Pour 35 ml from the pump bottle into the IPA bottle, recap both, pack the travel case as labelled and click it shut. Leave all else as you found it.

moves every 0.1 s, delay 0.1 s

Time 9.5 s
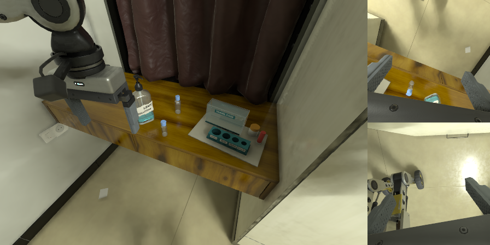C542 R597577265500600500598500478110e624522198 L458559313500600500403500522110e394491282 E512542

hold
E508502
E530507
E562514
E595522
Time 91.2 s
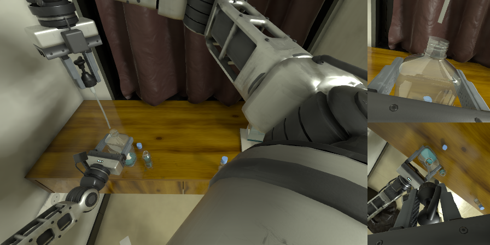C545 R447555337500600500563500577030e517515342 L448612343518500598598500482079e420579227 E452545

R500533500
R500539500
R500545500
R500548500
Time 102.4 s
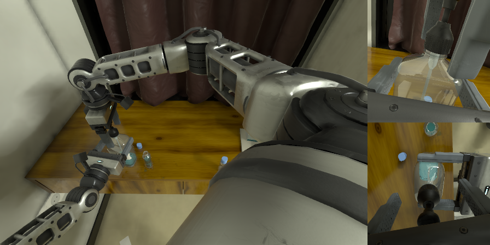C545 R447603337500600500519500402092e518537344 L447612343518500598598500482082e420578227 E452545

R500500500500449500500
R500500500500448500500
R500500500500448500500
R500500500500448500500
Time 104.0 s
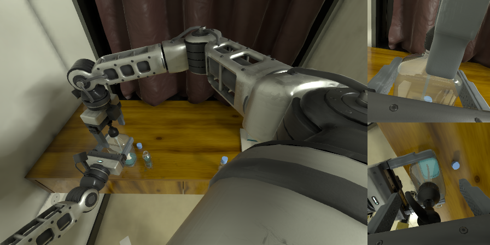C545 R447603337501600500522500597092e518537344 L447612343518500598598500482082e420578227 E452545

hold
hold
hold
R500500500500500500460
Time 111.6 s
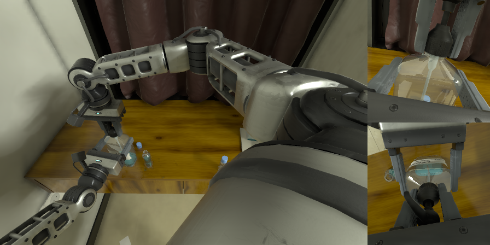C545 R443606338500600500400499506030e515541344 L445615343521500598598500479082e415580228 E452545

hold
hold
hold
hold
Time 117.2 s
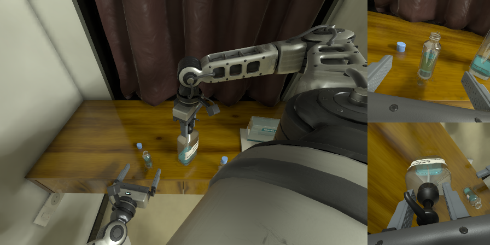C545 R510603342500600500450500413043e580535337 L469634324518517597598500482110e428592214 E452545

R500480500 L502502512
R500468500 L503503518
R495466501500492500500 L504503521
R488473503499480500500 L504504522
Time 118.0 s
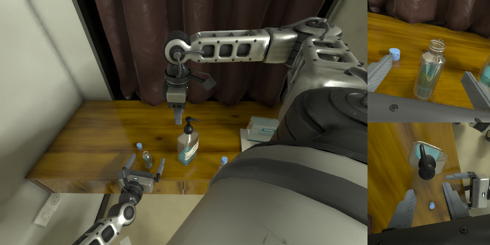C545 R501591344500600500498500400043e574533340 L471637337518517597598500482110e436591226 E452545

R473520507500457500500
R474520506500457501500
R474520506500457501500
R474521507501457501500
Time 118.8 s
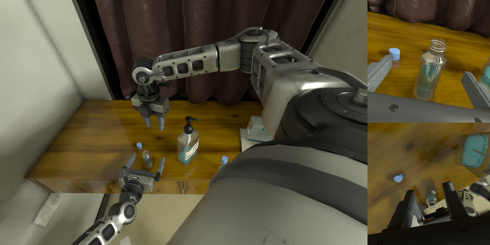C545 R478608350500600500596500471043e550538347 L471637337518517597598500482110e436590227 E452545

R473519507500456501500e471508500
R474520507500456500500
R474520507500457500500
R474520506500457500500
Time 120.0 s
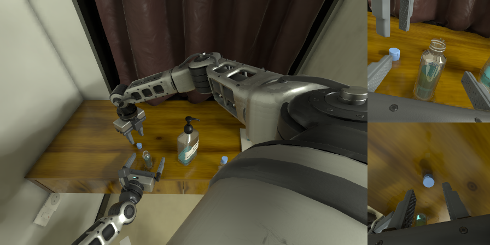C545 R456631356500600500556500583043e521550343 L471637337518517597598500482110e436590227 E452545

hold
hold
hold
hold
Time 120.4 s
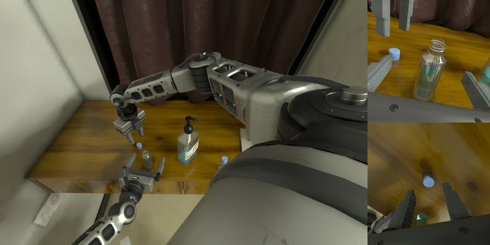C545 R456631356500600500557500582043e521550343 L471637337518517597598500482110e436590227 E452545

hold
R501504499
R501509499
R501518499
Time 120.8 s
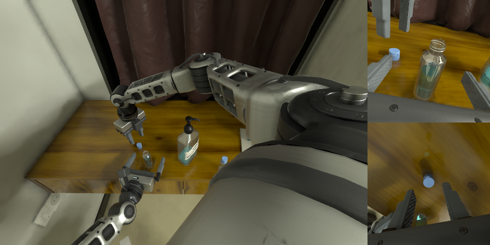C545 R456632356500600500557500582043e521550343 L471636337518517597598500482110e436590227 E452545

R500523499
R500523499
R500519500
R500514500
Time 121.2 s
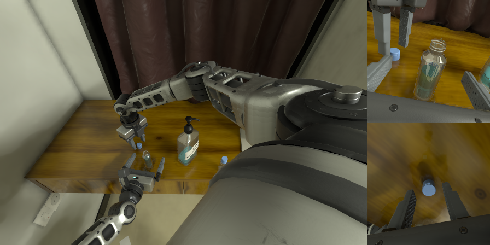C545 R456641355500600500557500582043e519554341 L471637337518517597598500482110e436590227 E452545

R500510500
R500505501
hold
hold
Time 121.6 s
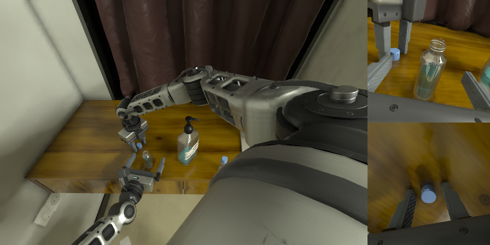C545 R456645356500600500557500582043e518557340 L471637337518517597598500482110e436590227 E452545

hold
hold
hold
hold
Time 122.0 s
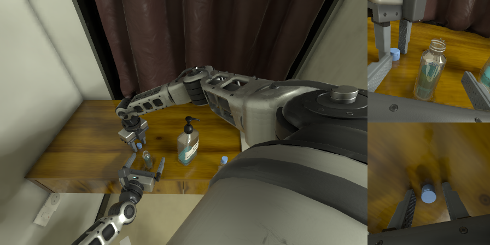C545 R456645356500600500557500582043e518557340 L471637337518517597598500482110e436590227 E452545

hold
R500500500500500500471 L500500500500500500460
L500500500500500500460
L500500500500500500460
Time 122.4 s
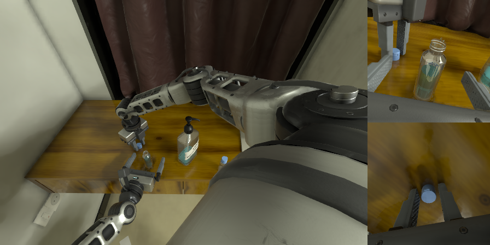C545 R456645356500600500557500582022e518557340 L471637337518517597598500482095e436590227 E452545

L500500500500500500460
L500500500500500500460
L500500500500500500464
R500500500500500500490
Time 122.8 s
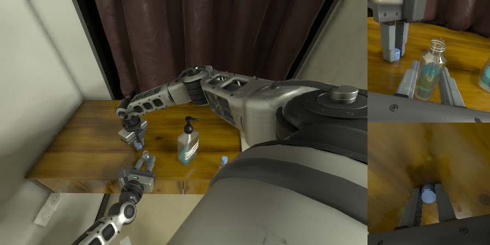C545 R456645356500600500557500582021e518557340 L471637337518517597598500482030e436590227 E452545

hold
hold
R500495500 L500500500500500500494
R500489499
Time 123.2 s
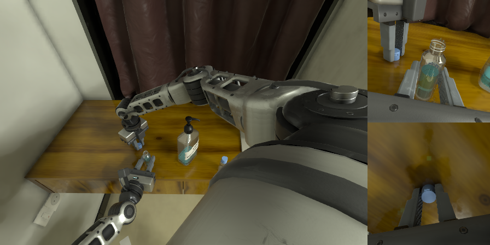C545 R456645356500600500557500582021e518557340 L471637337518517597598500482029e436590227 E452545

R502479496500498500500
R506469492500495500500
R511465483500490500500
R516466474499485500500
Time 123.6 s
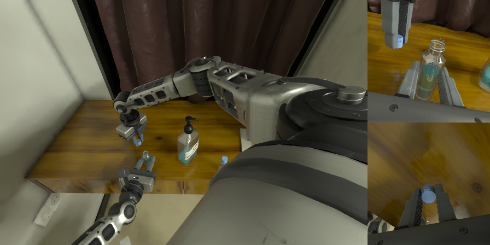C545 R458634353500600500552500585021e522552343 L471637337518517597598500482029e436590227 E452545

R520467468499483499500
R521468467500482499500e523479507
R519477469500482499500
R517488472499484499500
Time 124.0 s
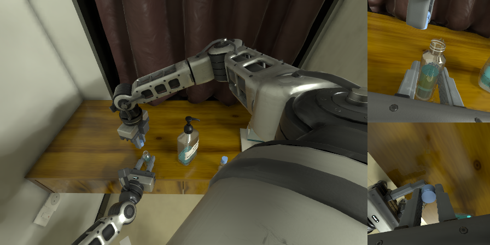C545 R466620340500600501529499596021e533543347 L471636337518517597598500482029e436590227 E452545

R512500482499490500500
R505508493500496500500
R501509498
hold
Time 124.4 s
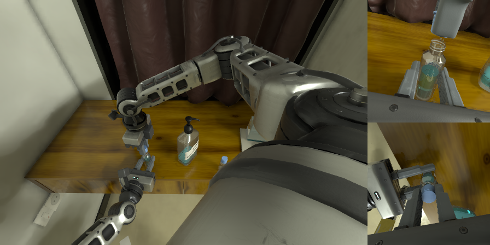C545 R470621333500600500517500599021e537542347 L471636337518517597598500482029e436590227 E452545

hold
hold
hold
hold
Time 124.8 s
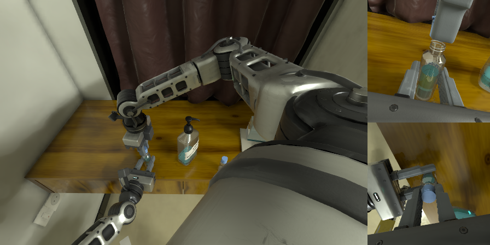C545 R470621333500600500517500599021e536542347 L471636337518517597598500482029e436590227 E452545

R500502500
R501505500
R501506500
R500506500
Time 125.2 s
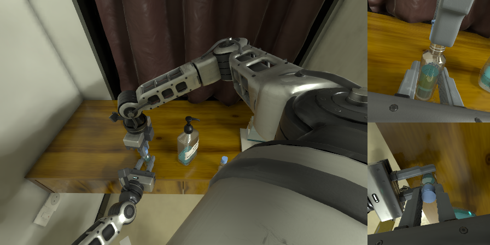C545 R470622333500600500517500599021e536543347 L471636337518517597598500482029e436591227 E452545

hold
hold
hold
hold
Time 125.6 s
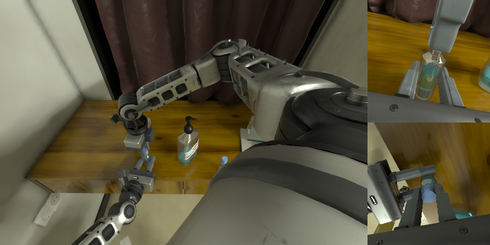C545 R470624333500600500517500599021e536543347 L471636337518517597598500482029e436590227 E452545

hold
R500502500
R500504500500502500500
R500503500500511500500
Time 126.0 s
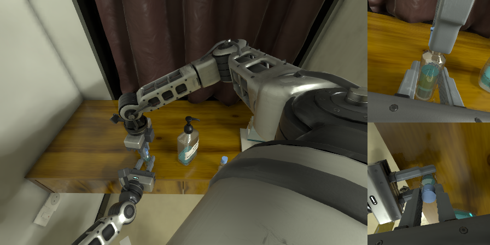C545 R470624333500600500517500599021e536544347 L471636337518517597598500482029e436590227 E452545

R500502500500522500500
R500502500500535500500
R500502500500546500500
R500502500500552500500
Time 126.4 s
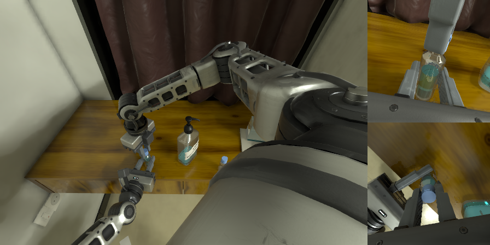C545 R470624333501600500553500585021e536545347 L471636337518516597598500482029e436590227 E452545

R500502500500553500500
R500502501500552501500e500503499
R500502500500552501500
R500502500500553500500
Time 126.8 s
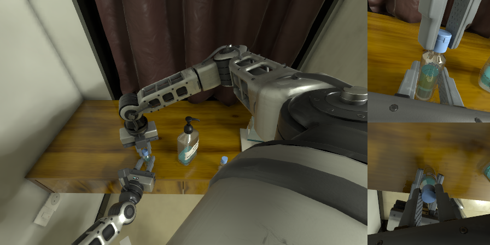C545 R470624333500600500597500524021e537547346 L471637337518517597598500482029e436590227 E452545

R500502500500553500500
R500502500500552500500
R500502500500552500500
R500502501500553500500
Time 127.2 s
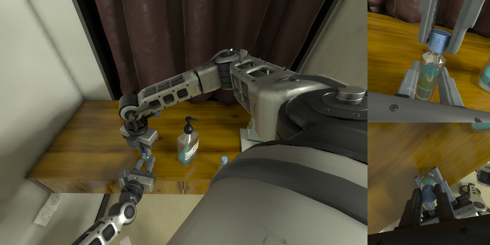C545 R470625333500600500586500449021e538549346 L471637337518517597598500482029e436590227 E452545

R500502501500553500500e500504499
R500502500501552500500
R500502500501552500500
R500502500500553501500
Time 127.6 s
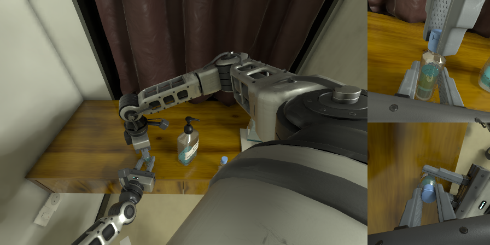C545 R470625333500600500526500404021e538550346 L471637337518517597598500482029e436590227 E452545

R500502501500553501500
R500502501500552500500
R500502500500552500500e500503499
R500502500501553500500
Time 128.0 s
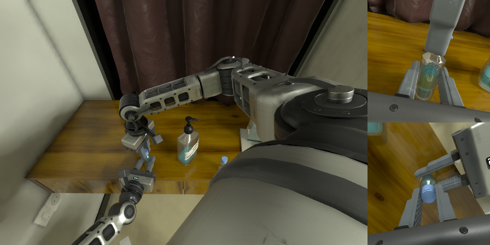C545 R470625333500600500451500413021e539553345 L471637337518517597598500482029e436590227 E452545

R500502500501553500500
R500502500500552500500
R500502501500552500500
R500502501500552500500
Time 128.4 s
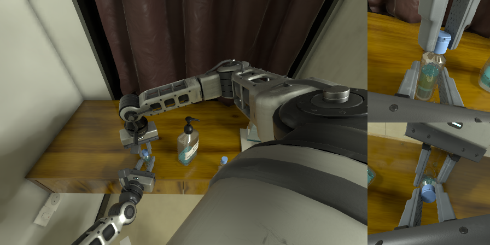C545 R470625333500600500404500471021e539555344 L471637337518517597598500482029e436590227 E452545

R500502500500553500500
R500502500501553500500e501504499
R500502500501551500500
R500502500500541500500
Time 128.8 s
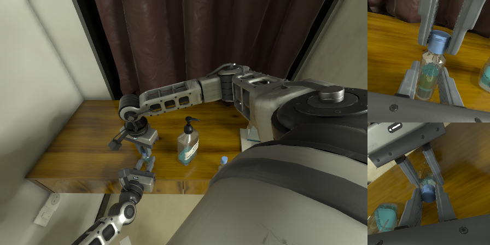C545 R470625333500600500411500546021e540557344 L471637337518517597598500482029e436590227 E452545

R500502501500530500500
R500502501500517500500
hold
R500502500
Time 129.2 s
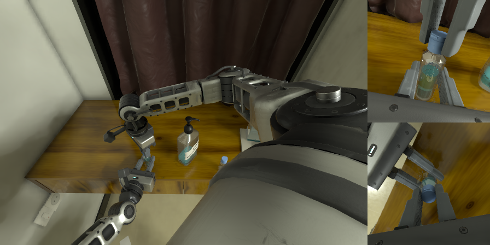C545 R470625333500600500434501575021e540559343 L471637337518517597598500482029e436590227 E452545

hold
hold
hold
R500502500500500500519
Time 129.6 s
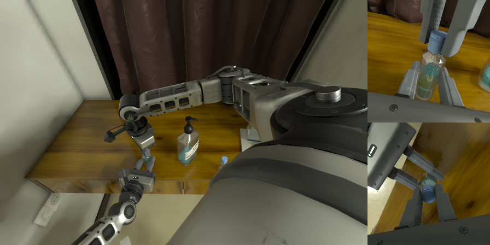C545 R470625333500600500434500575021e540559343 L471637337518517597598500482029e436590227 E452545

hold
hold
hold
R500500500500496500500
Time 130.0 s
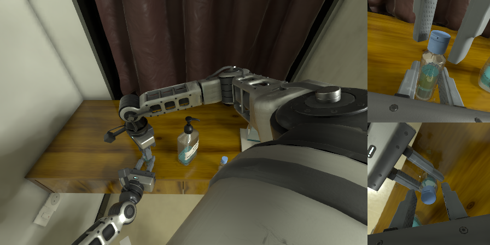C545 R470625333501600500434501575040e540559343 L471637337518517597598500482029e436590227 E452545

R500500500500486500500
R500500500500474500500
R500500500500460500500
R500499500500451501500
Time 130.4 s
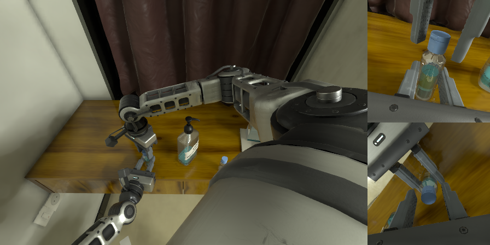C545 R470626333501600500416501554040e540559343 L471637337518517597598500482029e436590227 E452545

R500499501500448501500
R500500500500448500500e498491503
R500500500500448500500
R499500500500447500500
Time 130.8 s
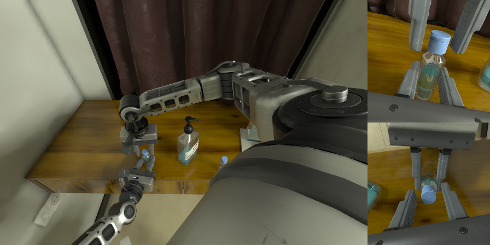C545 R470625333500600500402500480040e540556344 L471637337518517597598500482029e436590227 E452545

R500500500500447500500
R500500500500448500500
R500500500500448500500
R500500500500447500500
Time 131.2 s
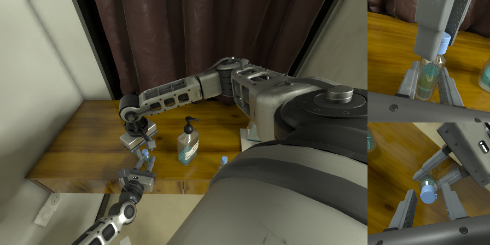C545 R470625333500600500445500417040e539554345 L471637337518517597598500482029e436590227 E452545

R500500500500447500500
R500500500500448500500e498492502
R500500500500448500500
R500500500500451500500
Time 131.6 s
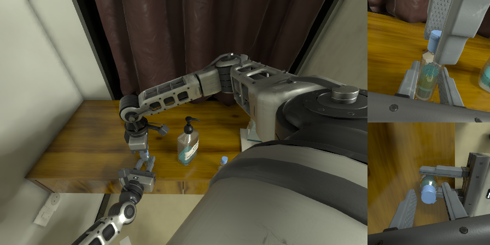C545 R470626333500600500520500402040e538551345 L471637337518517597598500482029e436590227 E452545

R500500500500461500500
R500500500500474500500
R500500500500488500500
hold
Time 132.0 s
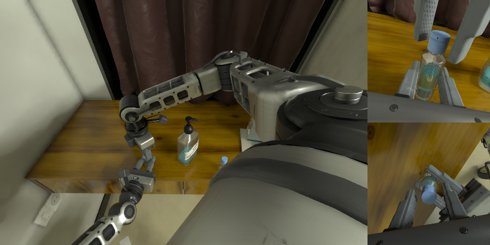C545 R470626333500600500565500424040e538550346 L471637337518517597598500482029e436590227 E452545

hold
R500500500500500500500
R500500500500500500474
hold
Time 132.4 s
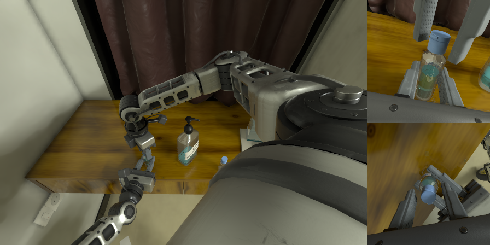C545 R470626333500600500566500425040e538550346 L471637337518517597598500482029e436590227 E452545

hold
hold
hold
R500500501500506500500
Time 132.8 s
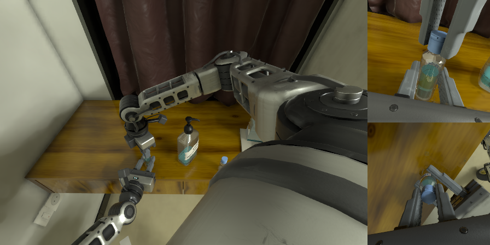C545 R470626333500600500566500425021e538550346 L471637337518517597598500482029e436590227 E452545

R500500501500516500490
R500500500500530500500
R500500500500542500500
R500500500500548500500
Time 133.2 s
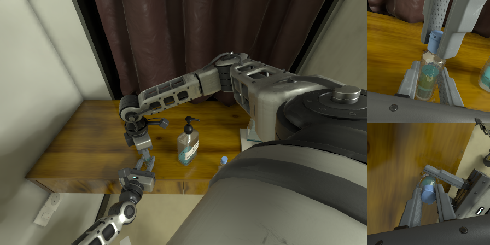C545 R470626333500600500538500408021e538551346 L471637337518517597598500482029e436590227 E452545

R500500500500549500500
R500500500500550500500e502501500
R500500500500550500500
R500500500500550500500
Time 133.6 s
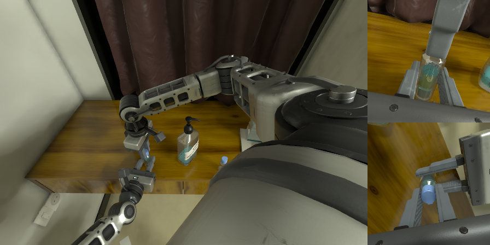C545 R470626333500600500466500406021e538552345 L471637337518517597598500482029e436590227 E452545

R500500500500550500500
R500500500500550501500
R500500500500550501500
R500500500500550500500
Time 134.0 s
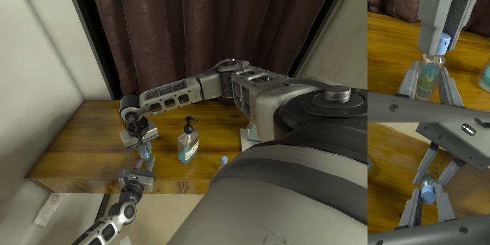C545 R470626333500600500411500454021e539555344 L471637337518517597598500482029e436590227 E452545

R500500500500550500500
R499500500500543500500
R499500500500533500500e500501500
R499500500501521500500
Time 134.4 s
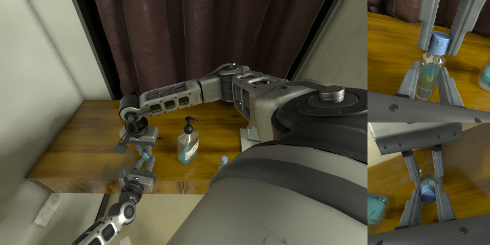C545 R470626333501600500402501519021e540557344 L471637337518517597598500482029e436590227 E452545

R500500500501510501500
hold
hold
hold
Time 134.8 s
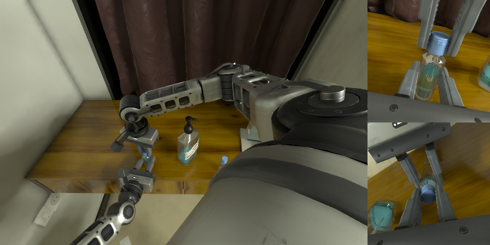C545 R470626333500600501405500531021e540557344 L471636337519517597598500481029e436590227 E452545

hold
hold
hold
hold
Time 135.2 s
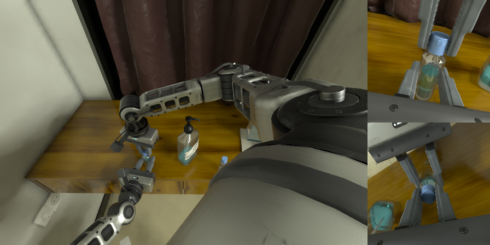C545 R470626333500600501405500531021e540557344 L471636337519517597598500481029e436590227 E452545

hold
hold
hold
hold
